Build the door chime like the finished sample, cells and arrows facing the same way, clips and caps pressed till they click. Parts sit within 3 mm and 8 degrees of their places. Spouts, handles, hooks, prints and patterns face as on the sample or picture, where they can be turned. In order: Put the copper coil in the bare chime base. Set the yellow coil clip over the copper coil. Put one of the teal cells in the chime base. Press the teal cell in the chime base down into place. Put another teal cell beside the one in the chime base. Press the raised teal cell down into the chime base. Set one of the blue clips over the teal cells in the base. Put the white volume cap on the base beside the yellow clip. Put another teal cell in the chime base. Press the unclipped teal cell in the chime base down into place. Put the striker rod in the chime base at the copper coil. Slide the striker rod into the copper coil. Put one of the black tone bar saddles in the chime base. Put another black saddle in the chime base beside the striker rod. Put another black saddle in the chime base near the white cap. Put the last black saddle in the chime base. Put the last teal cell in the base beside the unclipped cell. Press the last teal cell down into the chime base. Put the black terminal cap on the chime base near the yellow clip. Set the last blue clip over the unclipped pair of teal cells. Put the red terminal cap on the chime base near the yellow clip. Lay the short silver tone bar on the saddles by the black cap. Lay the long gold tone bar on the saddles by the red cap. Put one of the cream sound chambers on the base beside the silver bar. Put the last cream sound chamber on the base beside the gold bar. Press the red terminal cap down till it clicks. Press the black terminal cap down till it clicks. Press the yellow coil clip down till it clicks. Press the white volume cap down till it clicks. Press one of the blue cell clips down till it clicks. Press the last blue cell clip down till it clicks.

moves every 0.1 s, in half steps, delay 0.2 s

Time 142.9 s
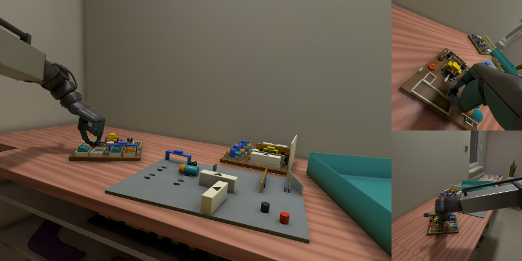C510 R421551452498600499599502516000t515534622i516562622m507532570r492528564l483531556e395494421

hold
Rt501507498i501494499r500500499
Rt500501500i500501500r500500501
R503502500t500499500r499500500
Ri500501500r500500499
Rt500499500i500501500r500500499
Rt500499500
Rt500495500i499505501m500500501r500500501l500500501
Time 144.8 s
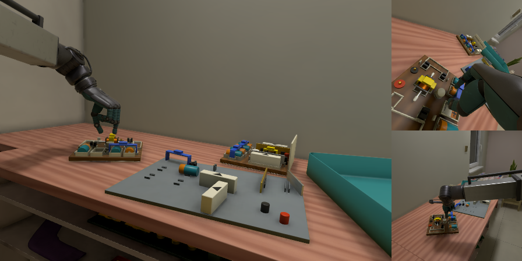C510 R438539445499600499600501506011t515526622i515569623m507535584r491531578l482532569e407484417

R620500450499522498500
R619500451500522497500m500501501
R622500451500522497500
R617500452499520498500
R617500452499520498500
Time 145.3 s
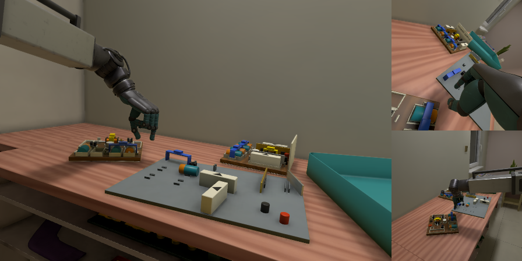C510 R471539432499600500599501486011t515526622i515569623m506536587r491532579l482532570e433484409

R614504452500520497500
R595516461500518497500
R569528473499512498500
R539530485499506498500
R516526494
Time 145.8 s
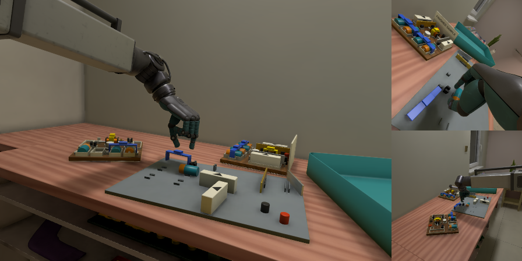C510 R500541420500600500595500469012t515526622i515569623m506536587r491532579l482532570e459485404

hold
R498504501
R498500501
hold
hold
hold
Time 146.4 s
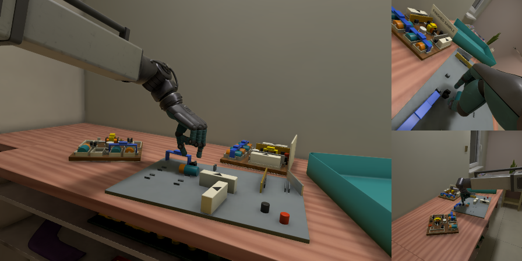C510 R503545419500600500595500468012t515526622i515569623m506536587r491532579l482532570e464490403

R498500501500502500500
R497500503
R500500503500500500500
hold
R500500500
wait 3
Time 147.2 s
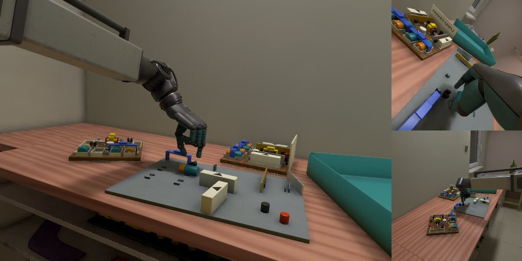C510 R503545419500600500594500467012t515526622i515569623m506536587r491532579l482532570e464490403

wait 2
R504508505
R508516506
R508522506500498500500
R505524503
R504522502
R501518502
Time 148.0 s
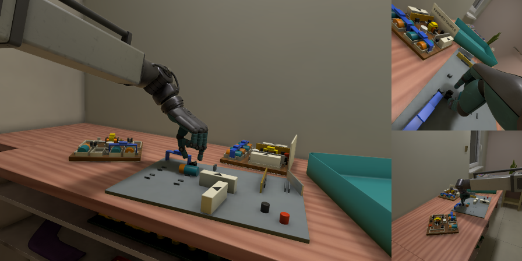C510 R504548420500600500595500468012t515526622i515569623m506536587r491532579l482532570e465492404

R500514500
R500510500
hold
hold
hold
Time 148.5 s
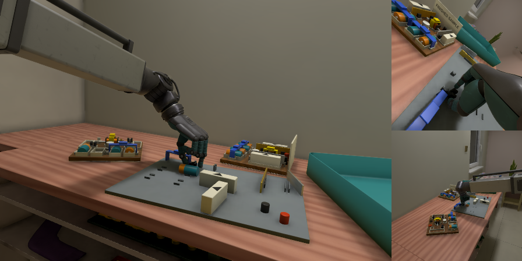C510 R505553420500600500595500468012t515526622i515569623m506536587r491532579l482532570e465496404

Rt500504500i500497500
Rt500507500i501494499
Rt500510500i501491499
Rt500501499i499500500
Rt500503498i500497500m500499498r500499498l500500499
Rt501507496i501492498m500498496r500499496l501499496
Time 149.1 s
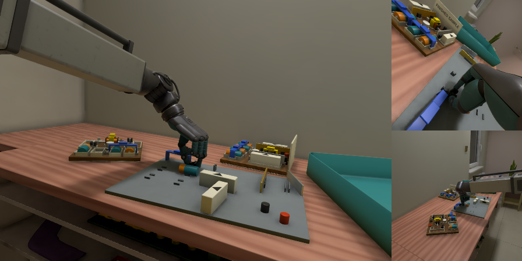C510 R505553420500600500595500468002t515532622i516563622m506536587r491532579l482532570e465496404

R500496500t501509497i501490498m500498496
R498490501t501511497i501490498m501498496r500499496l502499496
R498474501m501498496r500499496l501499496
R497452503t501512497i502489497m500499496r500499496l501499496
R484440511500498500500m500499496r500499496l501499496
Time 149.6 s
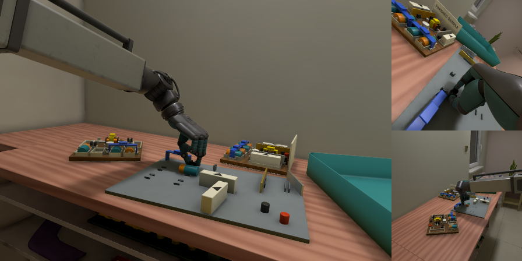C510 R504551420500600500595500468000t515533621i516562622m507534582r492530574l483531565e465496404

R458440525500494500500m500499496r500499496l501500497
R433454542500488500500m500499496r500499496l500500497
R409474554498486501500m500499496r500499496
R396490563498484501500m500499496r500499496l500501498
R390498565501482502500m500500496r500500496
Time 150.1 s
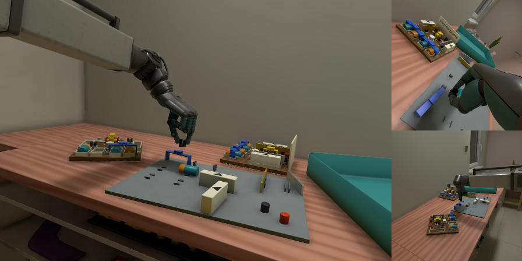C510 R493537426500600500597500474000t515534622i516562622m507532576r492529569l484530559e458484407

R388500567501482502500
R390500565501482502500
R388502567500482503500t502511496m500500498r500500497
R390502565500482503500
R391500567501482502500
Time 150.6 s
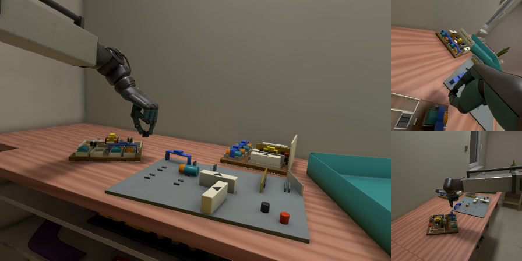C510 R463537443500600500600500490000t515534622i516562622m507532571r492529566l483531557e432482418

R391500567501484502500
R388500567501484502500
R390500565501482502500
R405508558500484500500
R426524545498488501500
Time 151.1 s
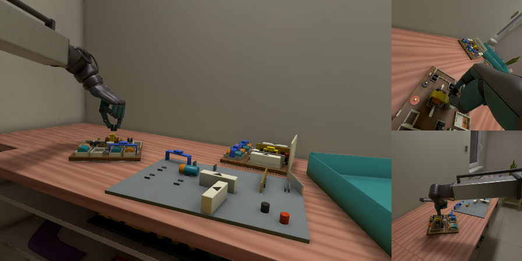C510 R433537461499600500600501506000t515534622i516562622m507532570r492528565l483531556e407482430

R452530530500492503500
R478528514
R494518505501498502500
R500508500
hold
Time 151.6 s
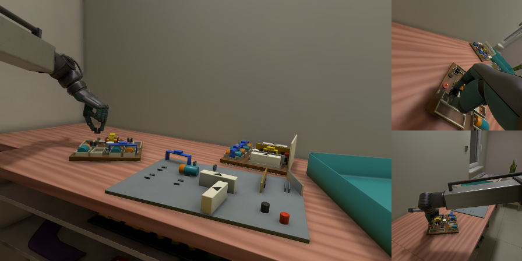C510 R418543470499600499599501514000t515534622i516562622m507532570r492528565l483531556e392487438

hold
hold
hold
hold
R503500500
hold
R503500500
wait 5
R502508499
R502518499500498500500
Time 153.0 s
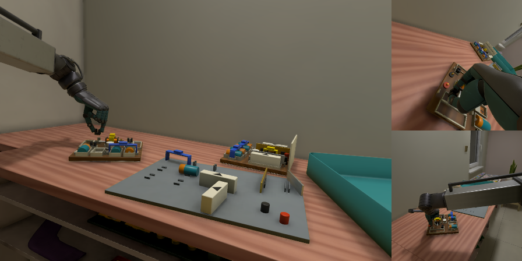C510 R418543470499600500599501514000t515534622i516562622m507532570r492528565l483531556e392488438

R500526500
R501528502
R501524502
R500516500
R500512500
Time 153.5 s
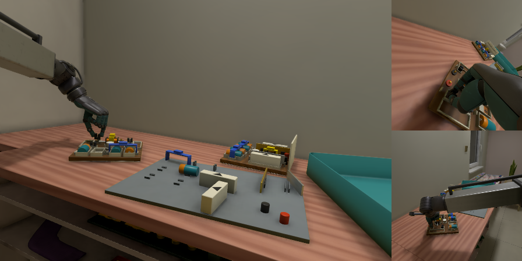C510 R418548470499600500599501515000t515534622i516562622m507532570r492528565l483531556e392492437

R502510499
Rt502512496i501490498
hold
R501502502
hold
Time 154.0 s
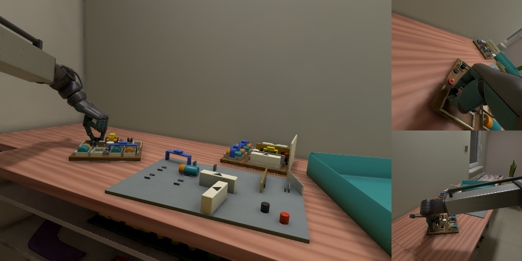C510 R418551469499600500599501515000t516533622i516562622m507532570r492528565l483531556e392495437

Rt502509497i501493498
Rt500503499i500498500r500500499l500500501
Rt500499500i501500500r500500501l500500501
R503502500i500501500r499500500l501500500
R503500500t500499500r500500499l501500500
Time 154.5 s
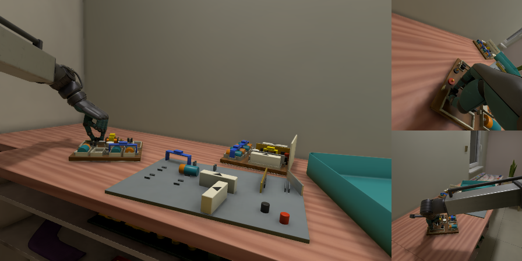C510 R418551469499600500599501515000t516533622i516562622m507532570r492528565l483531557e392495437

Rt500499500i499501500r500500499
Rt500497500i499503500
Rt500493500i500506501m500500504r500500503l500499503
Rt500491500i500509500m500501507l499500509
R503494500t500490500i500510500m500500509r499502508l499500507
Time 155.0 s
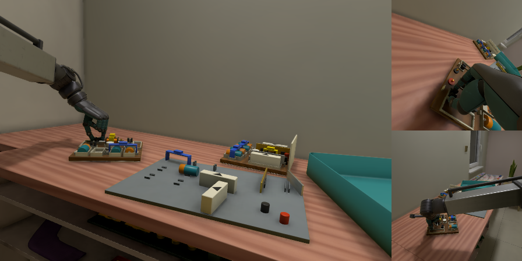C510 R418551469499600500599501515004t515530622i515565623m507532570r492528565l483531556e392495437

R503482500t500489500i500511500m500503510r499502507
R504462499t500489500i500511500r500501505l500502507
R512446492t500491500i500509499m499503505r500501505
R533446474500506500500m499502504r500501503l500501502
R557456456500510500500l500501502
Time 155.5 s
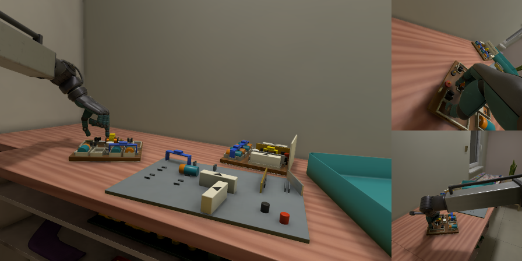C510 R419545469499600500599501515030t516514622i515582623m507535583r492530575l482531567e393491437

R581474441500514500500l500500502
R598490430499518498500
R604498424499518498500
R604500422500518500500
R604502422500518500500
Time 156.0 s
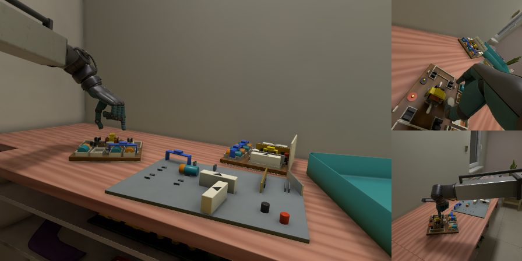C510 R438537455499600500600501503036t515510622i515585623m506536586r492531578l482532570e407483427

R604502424499518498500
R605500423499520498500
R605500423499520498500
R605500423499518498500
R604500422499518498500
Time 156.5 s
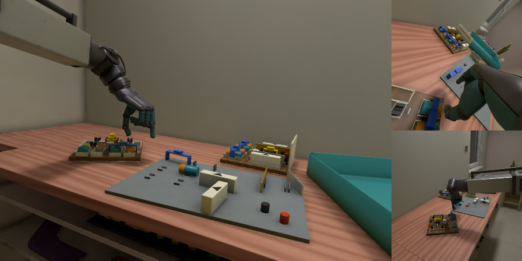C510 R467537434499600501599501486036t515510622i515585623m506536586r492531578l482532570e430483412

R602500423499518498500
R598504430499518498500
R583516440499516498500
R560528456499510498500
R535530476499506498500
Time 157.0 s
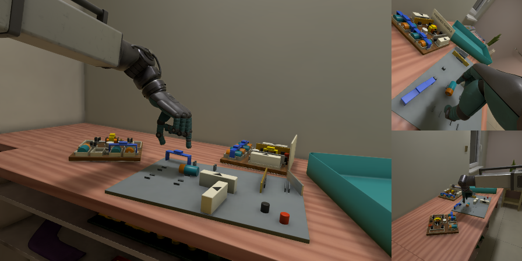C510 R494538413499600500595501470036t515510622i515585623m506536586r492531578l482532570e454483397

R513524491
R503514500
hold
hold
hold
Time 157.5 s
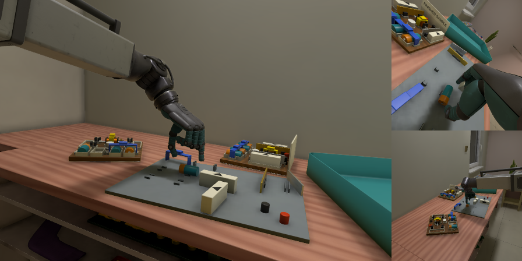C510 R501544408499600500594501466036t515510622i515585623m506536586r492531578l482532570e461488393

hold
hold
R498500501
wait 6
R503508503
R508516503
R508522503500500497500
R504526502
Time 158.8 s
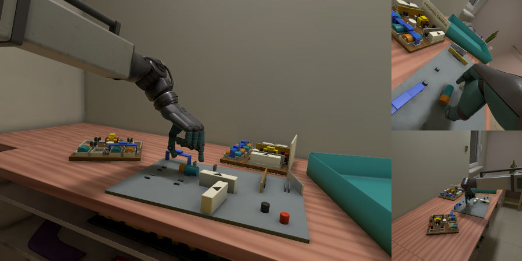C510 R500545409500600500594500466036t515510622i515585623m506536586r492531578l482532570e461489394

R501524502
R501516502
R501512502
R500510500
R500506500
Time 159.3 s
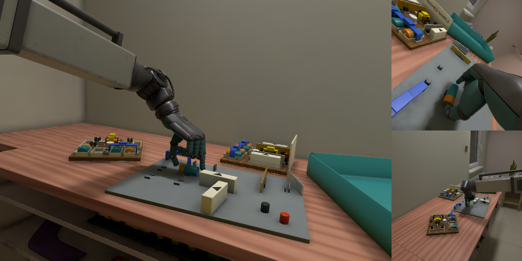C510 R502551409501600500594499466036t515510622i515585623m506536586r492531578l482532570e462494394

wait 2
Rt500503500i500496500
Rt500506500i500493500
Rt500510500i500491500
Rt500509500
Rt500499500i500498500
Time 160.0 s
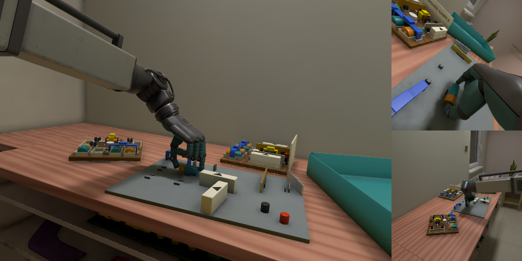C510 R502552409501600500594499466031t515513622i516581623m506536586r492531578l482532570e462495394

Rt500501499i500492500m500499499r500500498l501500499
Rt501507498i501486499m500498496r500499496l501499497
Rt501512498i501485499r500499496l502499496
R498498501t501513498m501498496r500499496l502499496
R498492501t501517497i501483498m501498496r500499496l502500496
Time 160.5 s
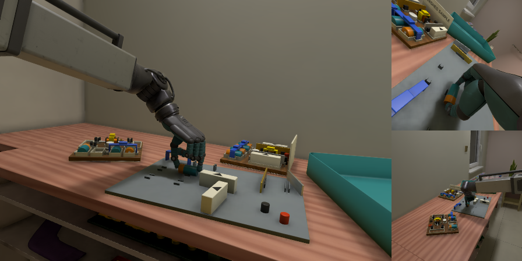C510 R502552409501600500594499466026t515515622i515576623m506535585r492531576l482532569e462495394

R500476503t501519496i501482497m500499496r500499496l501499496
R498456501m500499496r500499496l501499496
R488442505500490500500t501517497m500499496r500499496l500500496
R471438512500476500500m500499496r500499496
R450450522498456501500m500499496r500499496
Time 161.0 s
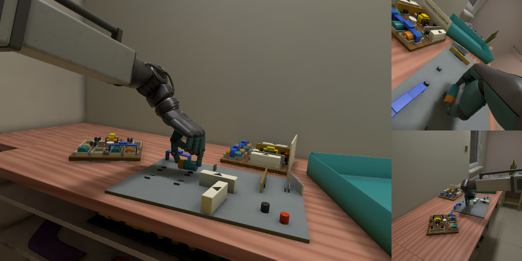C510 R502548409501600500594499466024t515515622i515575623m507533579r492529572l484530562e462491394

R429470531498438501500m500499496r500500496l500501498
R413486537500426500500
R409496538501420502500t500518497m500500497r500500497
R406500538501418502500
R406502538501420502500m500501498r500501497
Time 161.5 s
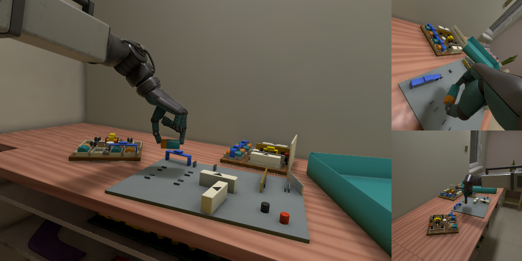C510 R487536415501600499599499511023t515515622i514574623m507532573r492528566l483531557e448481387

R405502539500418503500
R408502540500418503500
R406502541501418502500
R406502541501418502500
R408502540500418503500
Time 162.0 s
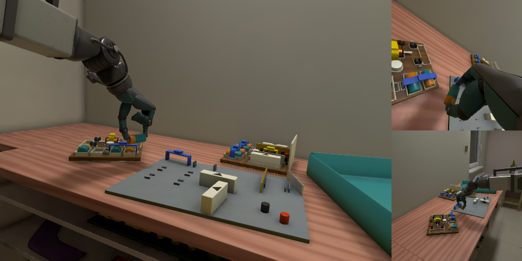C510 R464536424501600499571500571024t515515622i514574623m507532570r492529564l483531557e436481380

R411502537501420504500
R421510534501430504500
R440526528500446503500
R460532518500464503500
R481528508500482503500
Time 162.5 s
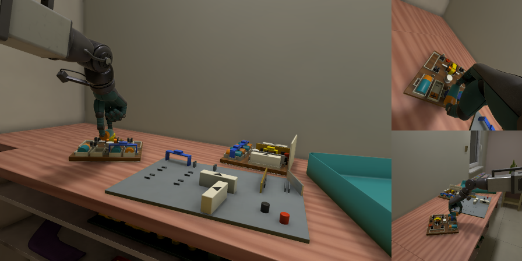C510 R437536435501600500499500600024t514515622i514574623m507532570r492529564l483531557e432481384

R495518504
R500510503
hold
R500500500
hold
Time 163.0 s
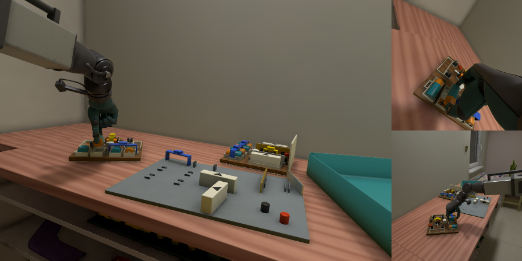C510 R432542437501600500482500598024t514515622i514574623m507532570r492529564l483531557e432486388

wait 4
R500500506
R498500510501502502500
R498506507
R500512503
R500516503
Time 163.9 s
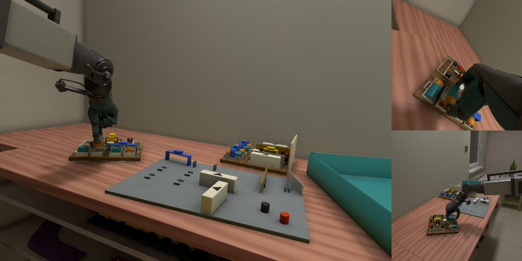C510 R431542438500600500482500598024t514515622i514574623m507532570r492529564l483531557e432486389

R501518502
R500518500
R500514500
R500512500
R501514502
